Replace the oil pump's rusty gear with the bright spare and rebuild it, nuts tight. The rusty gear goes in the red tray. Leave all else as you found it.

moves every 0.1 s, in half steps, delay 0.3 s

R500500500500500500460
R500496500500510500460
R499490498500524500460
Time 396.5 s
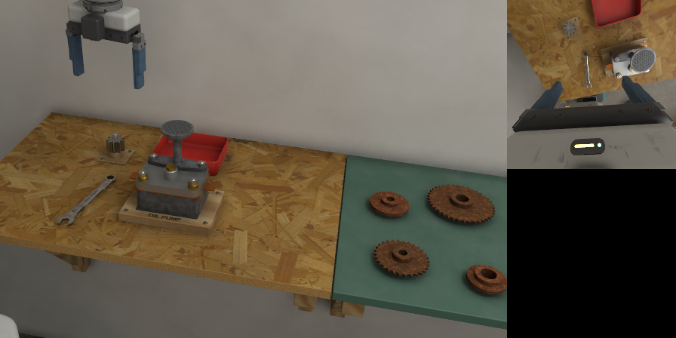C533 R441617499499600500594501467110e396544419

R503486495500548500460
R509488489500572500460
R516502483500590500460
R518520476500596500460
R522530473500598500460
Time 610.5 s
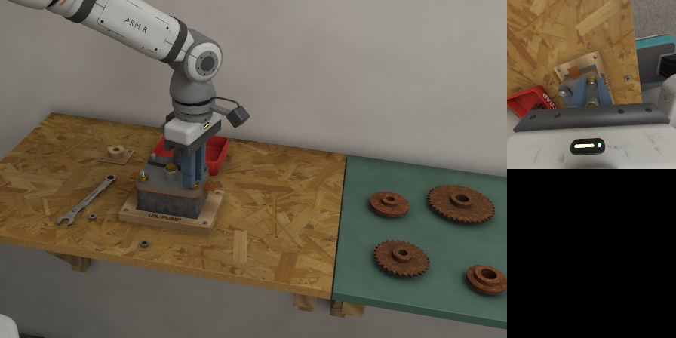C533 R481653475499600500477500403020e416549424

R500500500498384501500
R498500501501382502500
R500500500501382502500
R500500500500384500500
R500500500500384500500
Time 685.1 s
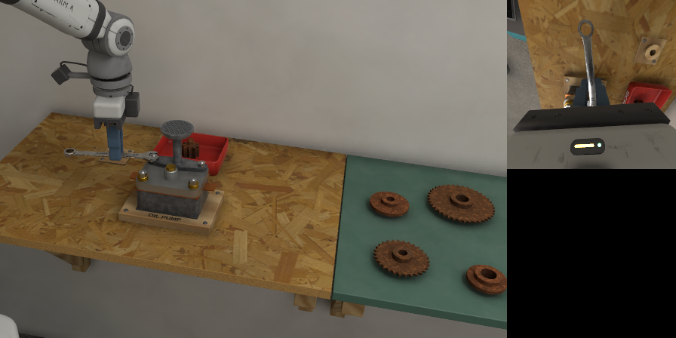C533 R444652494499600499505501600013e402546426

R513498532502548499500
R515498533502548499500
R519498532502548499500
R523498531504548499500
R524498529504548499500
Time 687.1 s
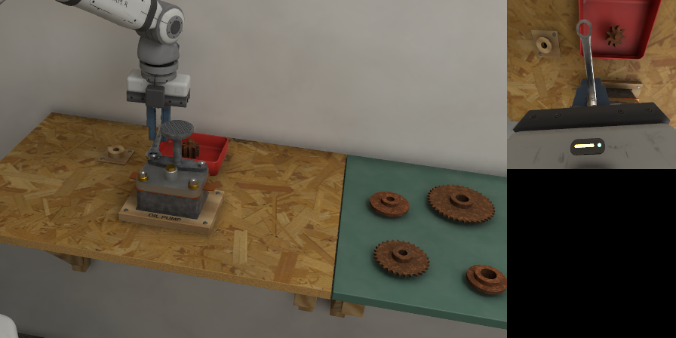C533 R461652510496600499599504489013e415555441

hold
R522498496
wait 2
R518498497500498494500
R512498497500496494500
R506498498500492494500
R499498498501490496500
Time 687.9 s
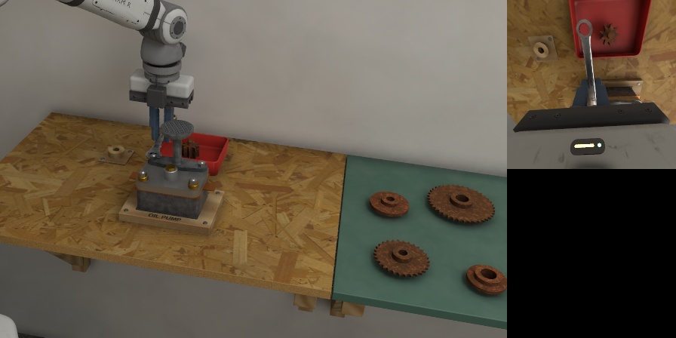C533 R462652510496600499599504486013e415555441

R496498499501488496500
R494498500499490498500
R494500500
R496500501
R496500509
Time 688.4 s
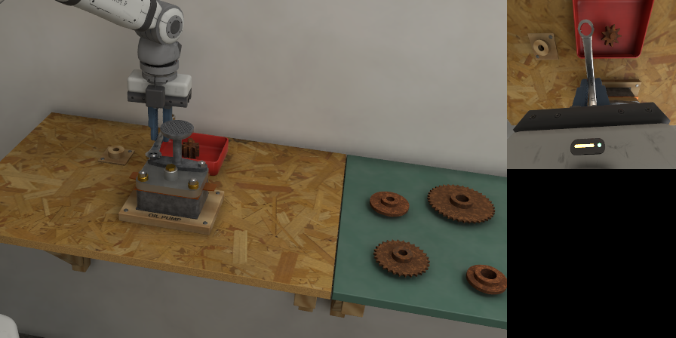C533 R461652510499600500600501492013e414554440

R495498518
R494494524
R494488524
R495482520
R500482515
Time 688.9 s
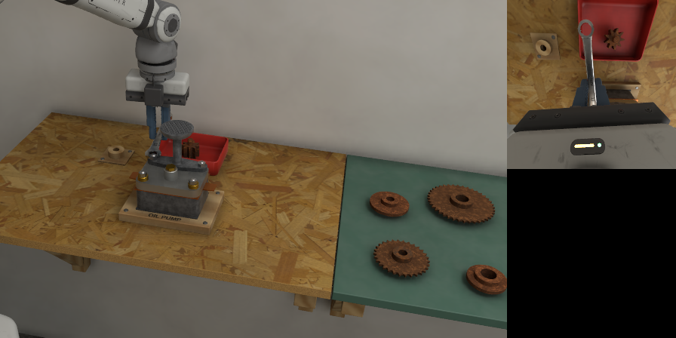C533 R460652513499600499600501494013e414555442

R513486509500502500500
R528494505500508500500
R559496504500516500500
R584496502502524499500
R595500490500528500500
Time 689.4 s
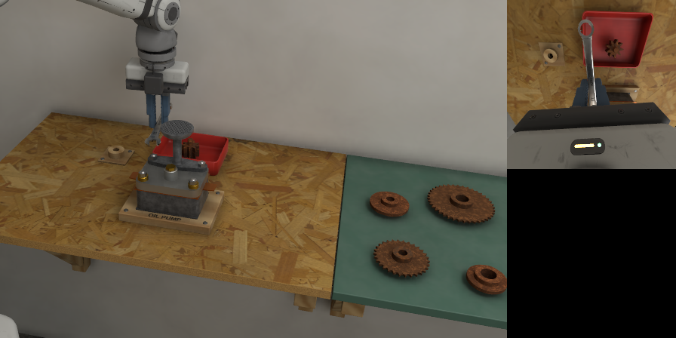C533 R461648517499600499600501492013e415556444

R594500478500528500500
R581504469499524498500
R561508466499520498500
R532514473
R512518482500504500500
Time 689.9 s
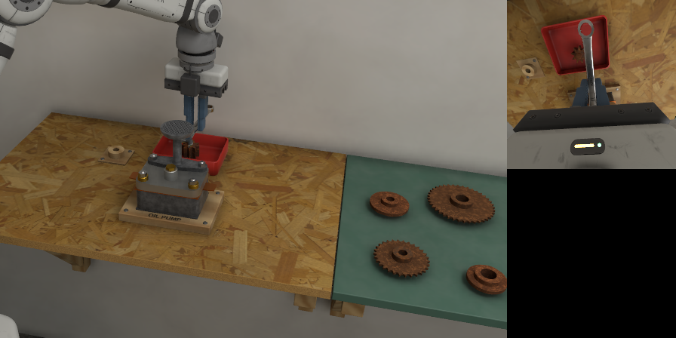C533 R483648515498600499596502471013e427562447

R500514492
hold
hold
R500498500
hold
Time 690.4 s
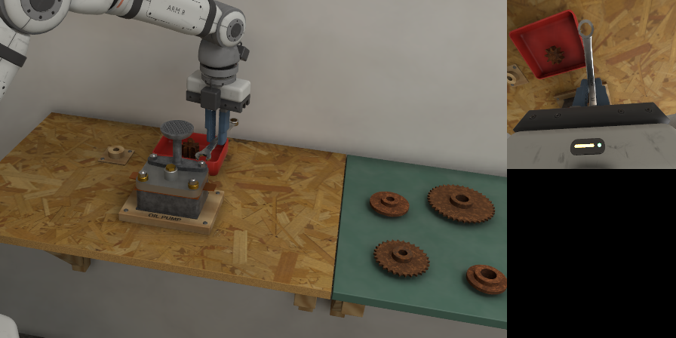C533 R489652510499600499593501464013e429563446

R501500498
R502500493500502500500
R501500489
R499498488
R499500488
R499500490
R499500490
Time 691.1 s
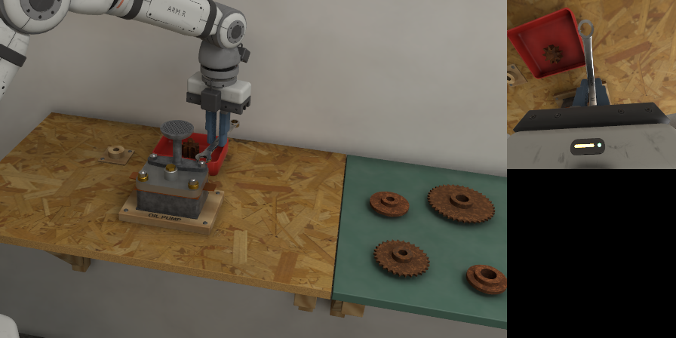C533 R489652508499600499593501463013e429562445

R497500488
hold
R499498498
hold
hold
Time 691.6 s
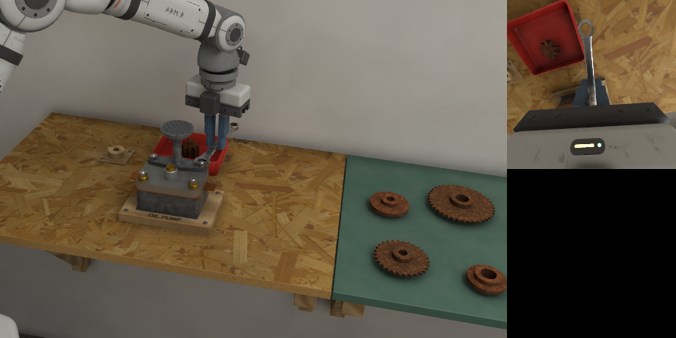C533 R489652505499600499593501463013e428561443

R507500496500512500500
R512500492500524500500
R520500488500536500500
R523498485499544498500
R526498480499550498500
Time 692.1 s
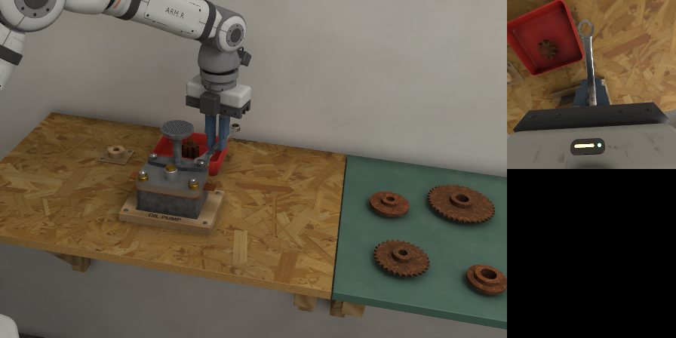C533 R490652505499600499590501456013e429561443

R525498477499550498500
R524498475499550498500
R521498471499548498500
R519498470499548498500
R518498466498550499500
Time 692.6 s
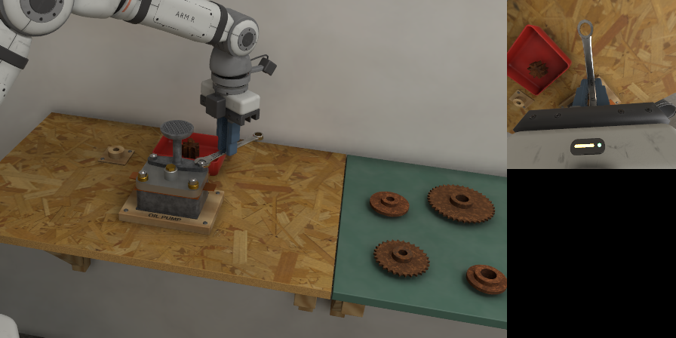C533 R496652501499600500565501424013e431562442

R515498463498550499500
R512498461498550499500
R508498461498550499500
R505498459498550501500
R500498456498550501500
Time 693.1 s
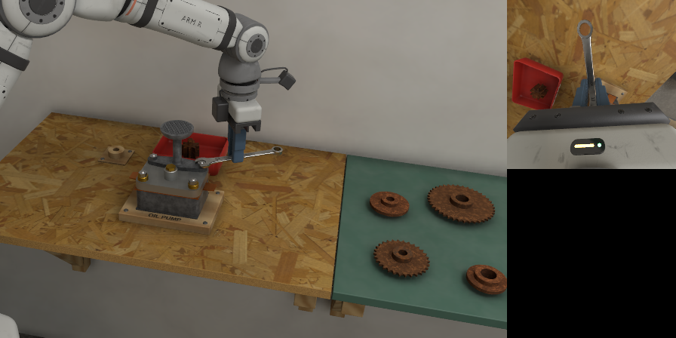C533 R499652495499600500527501404013e432561438

R498498455496550501500
R494498456496550501500
R490498455496550501500
R485498454494550502500
R481498455494550502500
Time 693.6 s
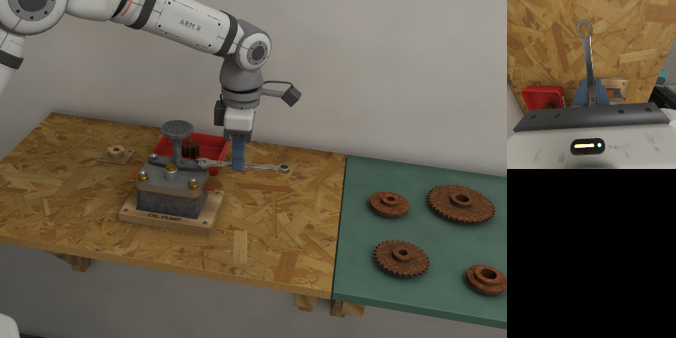C533 R500652488499600502484502401013e431558434

R476498457495550504500
R474498457495548504500
R473498464495538504500
R476498471495526505500
R479498477495514505500
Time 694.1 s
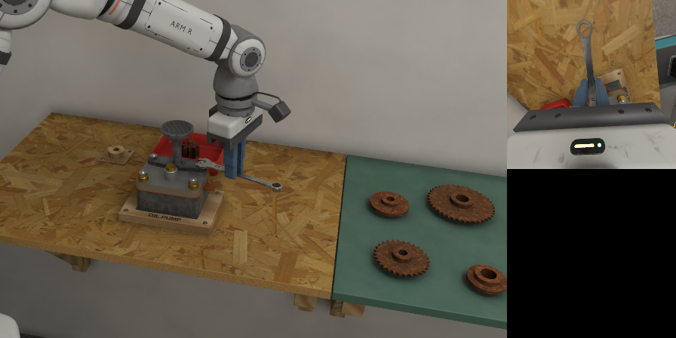C533 R498652481501600502445502417013e427555430

hold
R483498482495504505500
hold
hold
R489498489495498505500
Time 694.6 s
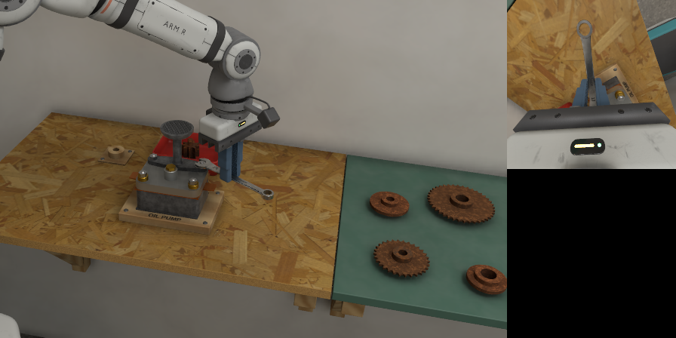C533 R497652480501600502436502423013e426554429

R492498494495492505500
R498498501495488505500
R502498506497488503500
R502500506499490502500
R501500502
R508500498
R515498494
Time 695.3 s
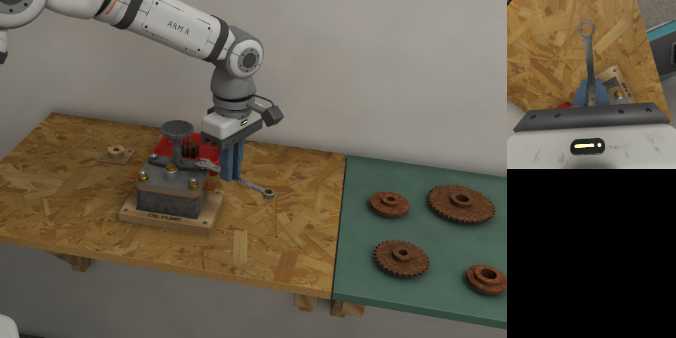C533 R497652480499600500441499419013e428556431

R523494492
R525488491
R521482492
R515482494500498500500
R509488502500486500500
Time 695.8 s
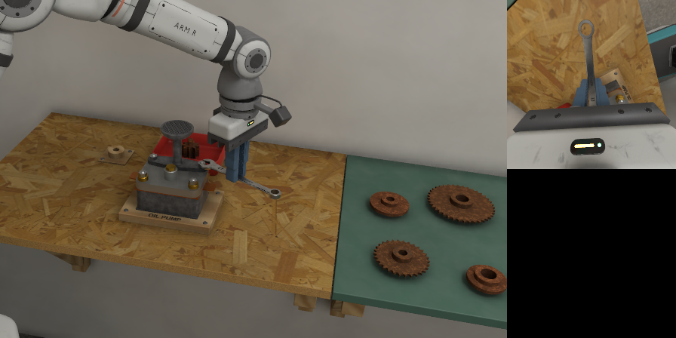C533 R501652479498600500442499419013e430557431

R507494509500470500500
R503500520500446500500
R501498527500424500500
R494498533500412500500
R488498532500408500500
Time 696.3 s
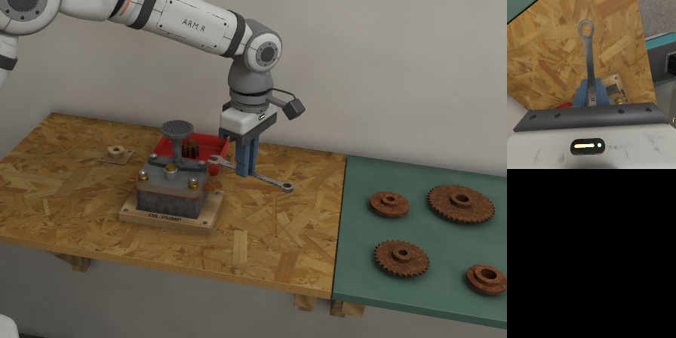C533 R504649480498600500454499411013e432558431

R478500533500406500500
R471500531500408500500
R468502526500420500500
R471504516500436500500
R480512503500464500500
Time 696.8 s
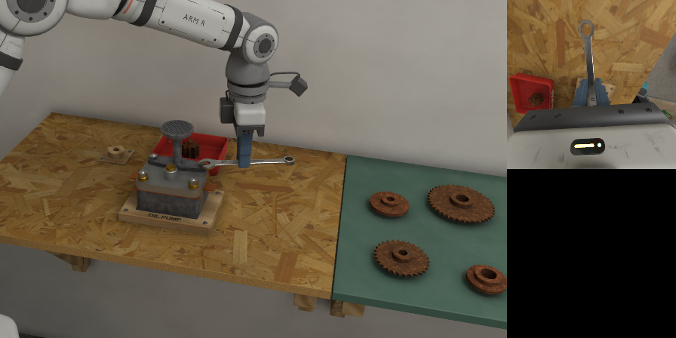C533 R501649488499600499532500405013e431559435

R488518495501486502500
R496512493
R499504496
hold
hold
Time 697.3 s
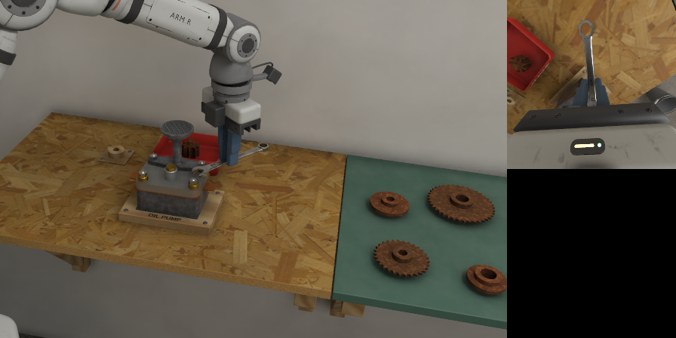C533 R495652490499600499566500425013e429558435

R499500498
R498502494499502498500
R498502492
R495500491
R493500491
R493500491
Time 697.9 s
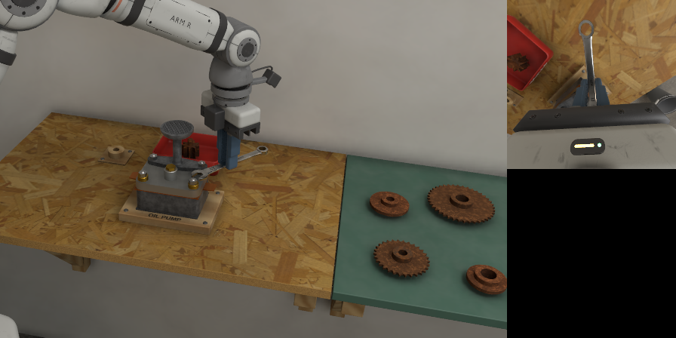C533 R495652489499600499565500424013e428557435

R493500491
R493500491
R495500491
hold
hold
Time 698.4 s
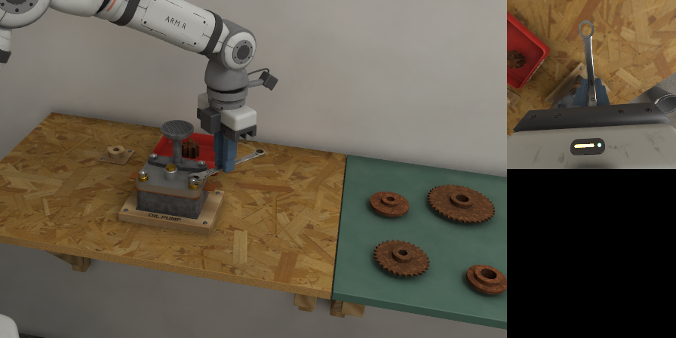C533 R494652487499600499565500424013e427556433

R500498500
R500498500500500500500
R501498498500506500500
R506498492500518500500
R510500485500530500500
R513500478500538500500
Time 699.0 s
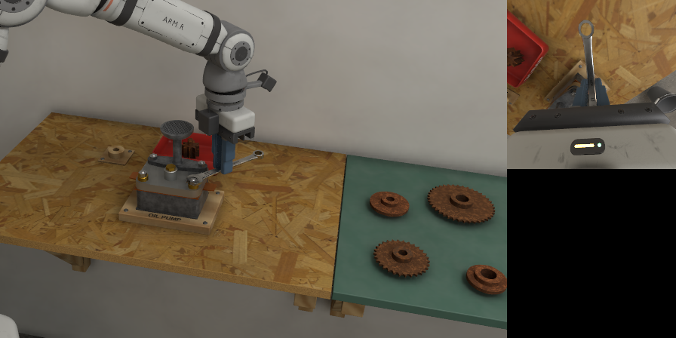C533 R493652486499600499564500423013e427556433

R513500473500544500500
R512498470499548498500
R510498468499548498500
R507498467499548498500
R504500464498548501500
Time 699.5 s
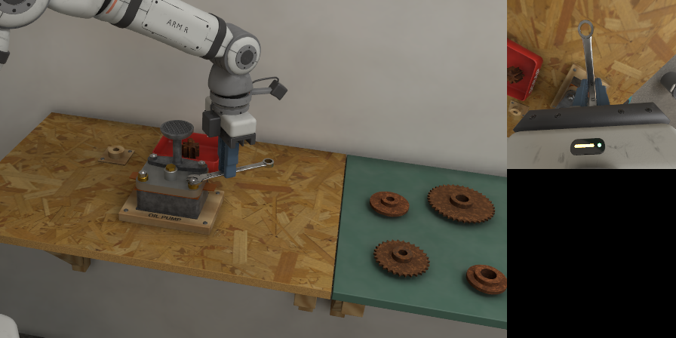C533 R496653482498600500538501408013e428556431

R502500462498548501500
R498498461498548501500
R496498462496548499500
R491498461496548501500
R487498462496546501500
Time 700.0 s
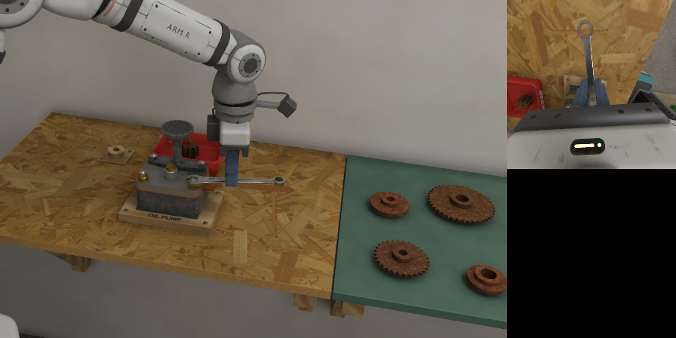C533 R498653475499600501497501400013e427554427

R483498461496548501500
R481500460496548501500
R477500461497548503500
R473500464497548503500
R470500465497548503500
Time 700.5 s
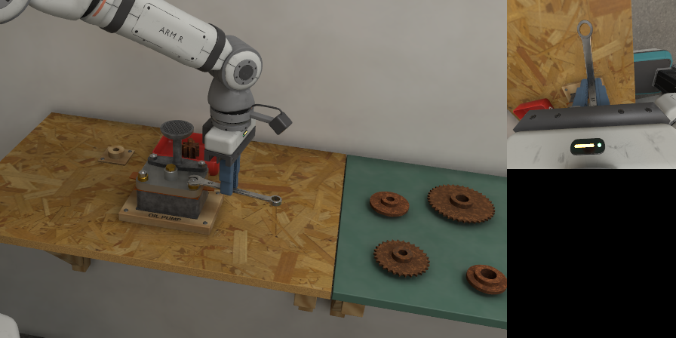C533 R496652469500600501457501410013e424552424

R466500466497548505500
R462500469497548505500
R459500472495548505500
R458500476496542507500
R461500480496532507500
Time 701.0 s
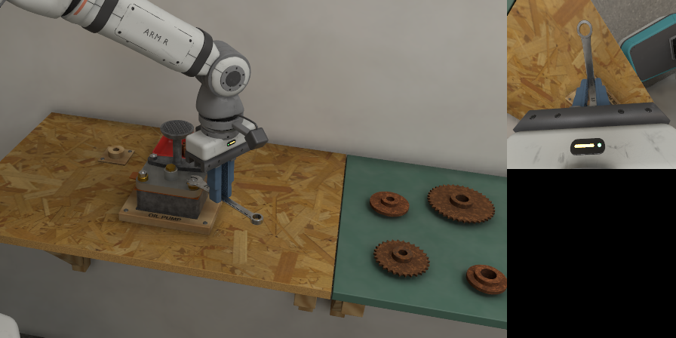C533 R493652463502600501424502435013e419549420

R467500484498520507500
R472500487498510507500
hold
R476500490
R476500490496502509500
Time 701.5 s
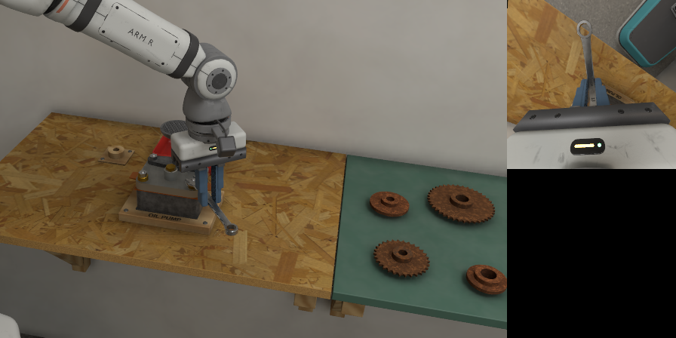C533 R489652460503600501410503457013e416548418

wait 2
R484500494496498507500
R491500496496492507500
R496500501498490507500
R503500503498488507500
R503500503499490504500
R502500501
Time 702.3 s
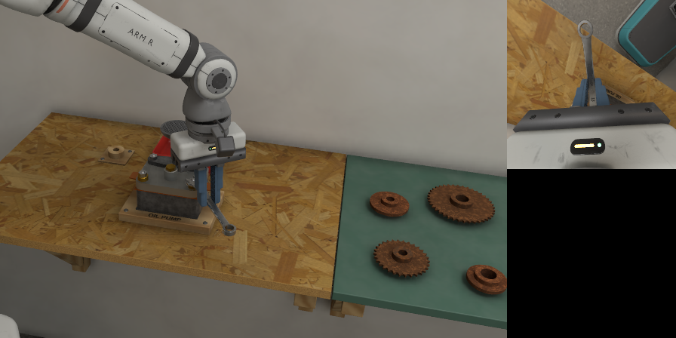C533 R489652460501600500410501456013e417549419

R505500495
R511498489
R518494483
R517488481
R514484484
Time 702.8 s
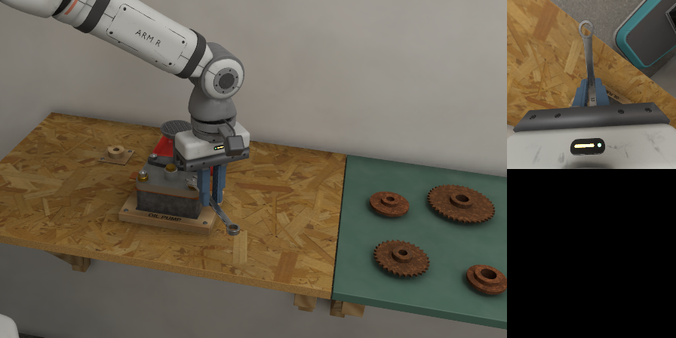C533 R490653460498600500413498451013e419549420

R508482490
R489486497
R466494503499502498500
R432498510499506498500
R407500515500508500500
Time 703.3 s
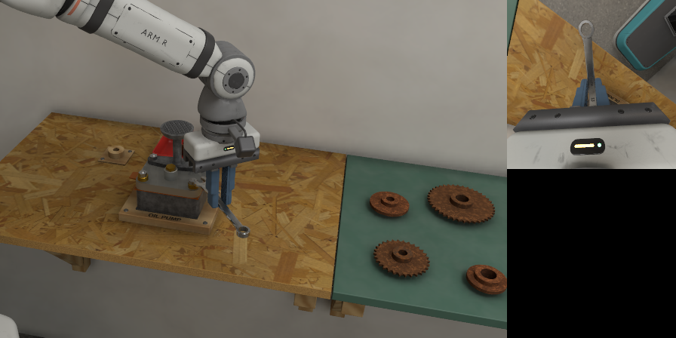C533 R493649456498600500413498451013e419549418

R402500515501508502500
R416504513501508502500
R445512513
R472520512
R491516507
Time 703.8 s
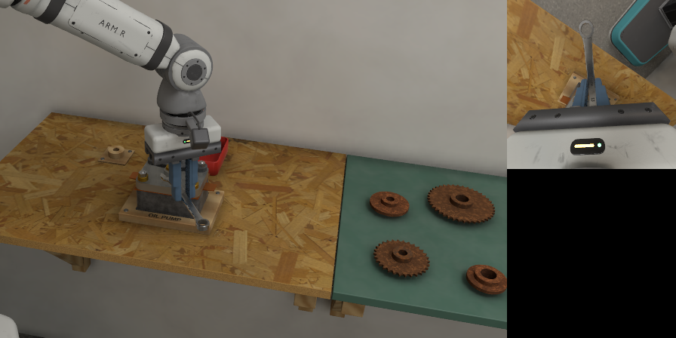C533 R474649459499600499410499456013e405545414

hold
hold
R500498500
R499498502
R495500504
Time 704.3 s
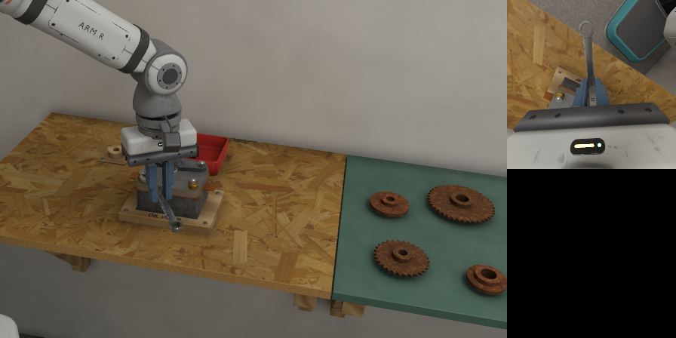C533 R468652461499600499409498458013e405545414

R493500506
R494500508
R491500511
R492500508500500500500
R494500508
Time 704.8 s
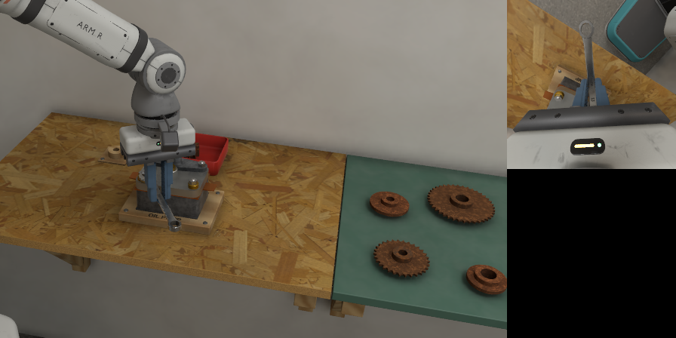C533 R468652462499600499409499458013e404544414

R494500508
R495500505
hold
hold
R493498498500508500500
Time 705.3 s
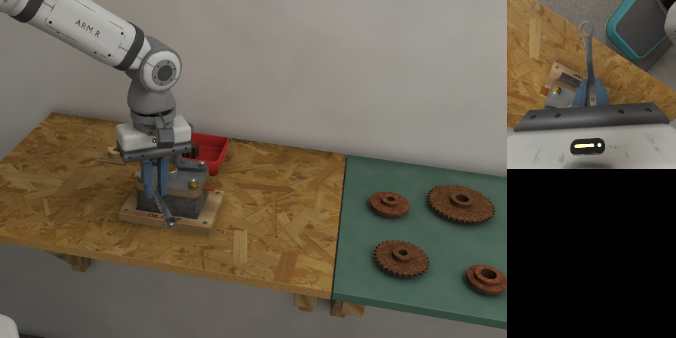C533 R466652464499600499409499458013e404545415

R484498494500518500500
R477500492500526500500
R469500492501532502500
R460498490499540504500
R454498492499540504500
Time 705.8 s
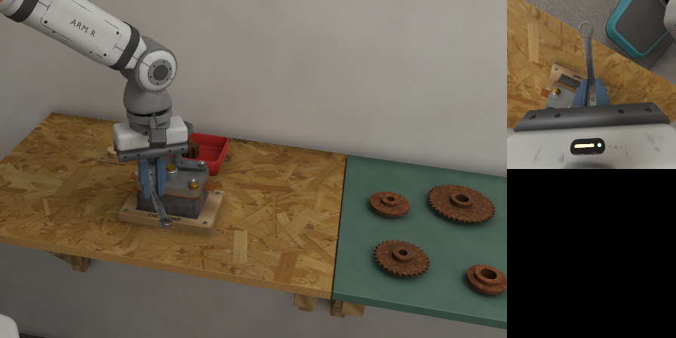C533 R465652463501600500406501467013e402544414

R457498495500532506500
R462498496500522508500
R468498498500512508500
hold
hold
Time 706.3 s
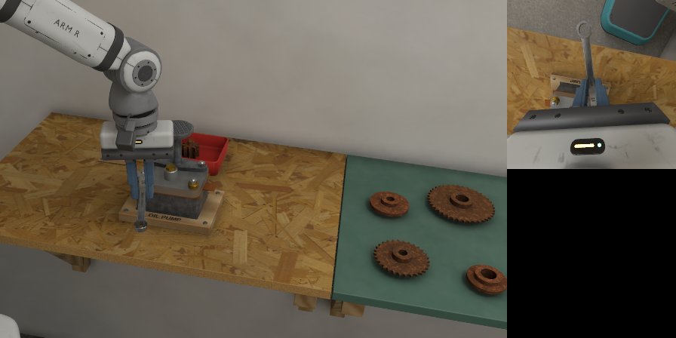C533 R460652462502600500400502493013e398543411

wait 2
R479498500500498508500
R484498500500494508500
R490498501500492508500
R496500501500490506500
R502500501500488506500
R504500501499488504500
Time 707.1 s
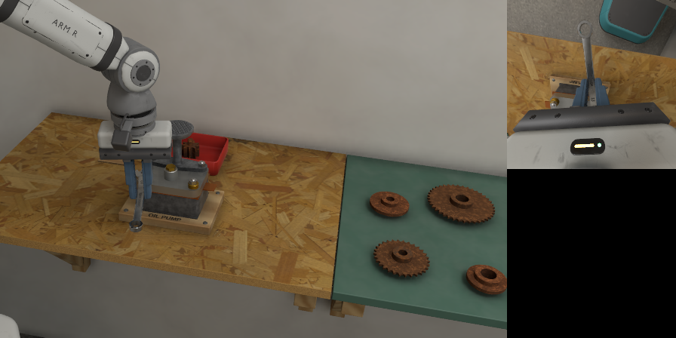C533 R460652462502600500400502493013e398543411

R504500501
hold
R504500493
R506498484
R510494476
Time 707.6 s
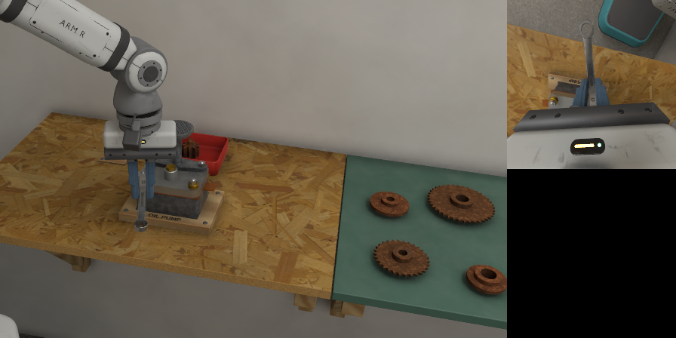C533 R461652462499600499401499486013e400544413

R510488476
R509484479
R506478486499498498500
R501472496499484498500
R491470507500466500500
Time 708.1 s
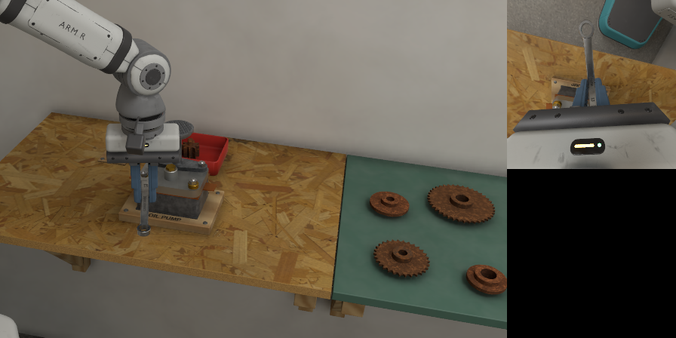C533 R463651458498600500401498486013e399543411

R470478525501436502500
R446486546501410502500
R429496559500398500500
R424504564500396500500
R421508567501394502500
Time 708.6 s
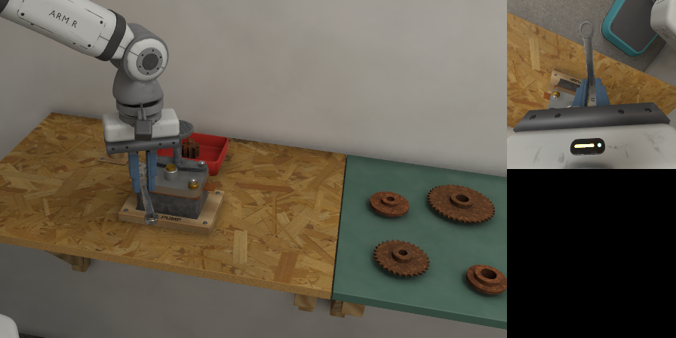C533 R460645460499600500411499454013e395543408

R421508567501392502500
R426514562502392501500
R434522555502394501500
R450540543501394502500
R463560533501394502500
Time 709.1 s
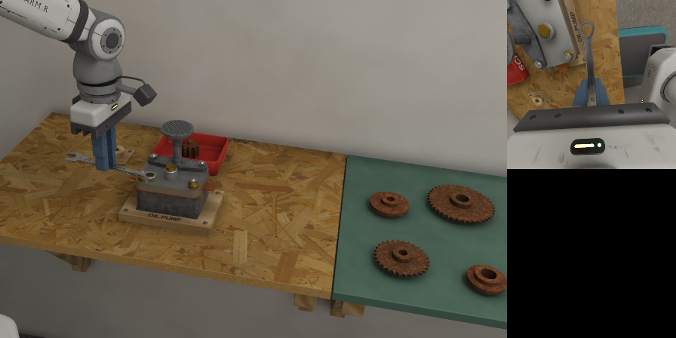C533 R440646477500600499486499401013e393543410

R480580518501394502500
R492590508500396500500
R498582501500414500500
R500562500502436499500
R500542500502466499500
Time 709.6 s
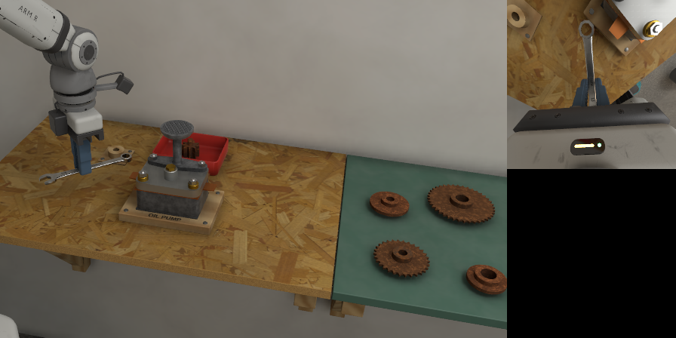C533 R430661485499600499572500431013e397545422

R499528498500488500515
R500514500
hold
hold
hold
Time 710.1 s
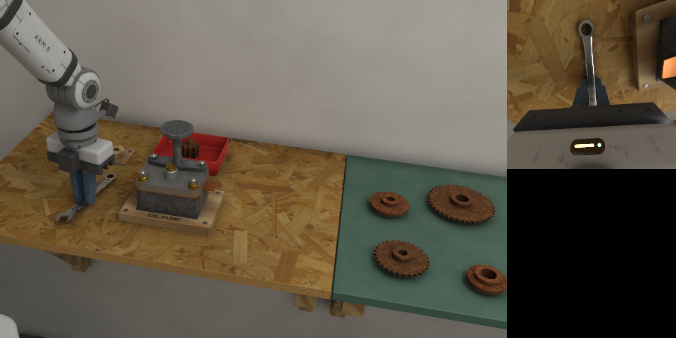C533 R429674485499600499593501464013e401547429

hold
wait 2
R500488500500500500517
R499474498
R499450498
R500430500500500500540
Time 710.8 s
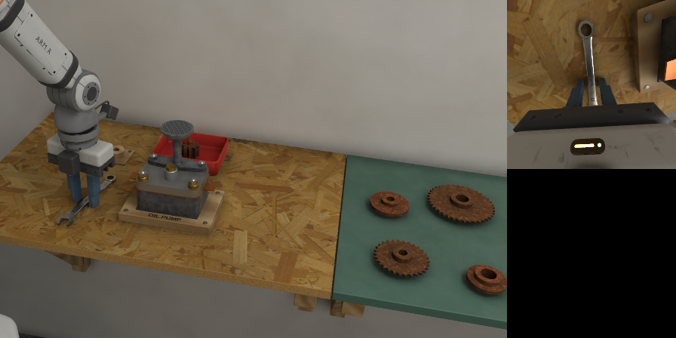C533 R430674485499600499593501464028e401547428

R500414500500500500540
R500410500500500500540
R502414499500500500540
R502420499500500500539
R500440500
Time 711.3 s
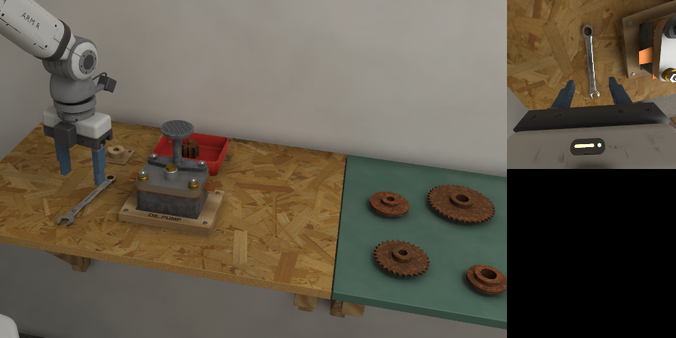C533 R429655485499600500593501464071e395544417

R500462500
R500484500
hold
hold
hold
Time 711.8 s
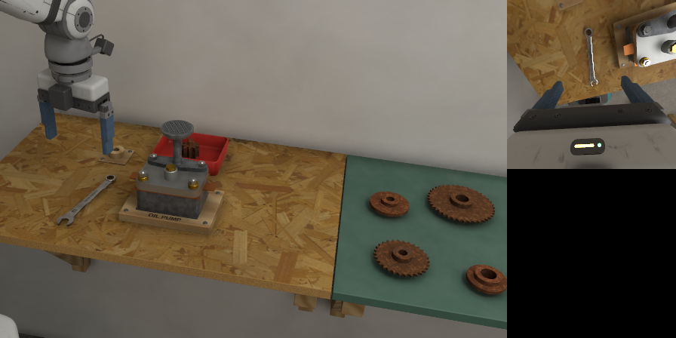C533 R430642485499600500593501464110e391543410

hold
hold
hold
hold
hold
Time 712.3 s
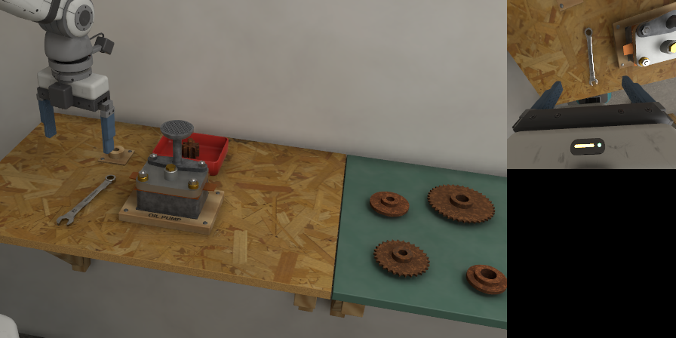C533 R430642485499600500593501464110e391543410

hold
hold
hold
hold
hold
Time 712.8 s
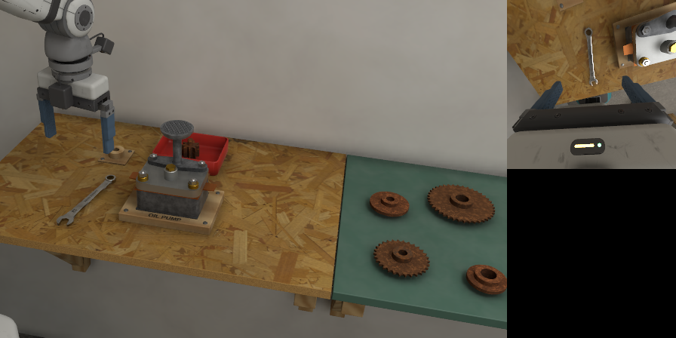C533 R430642485499600500593501464110e391543410

done
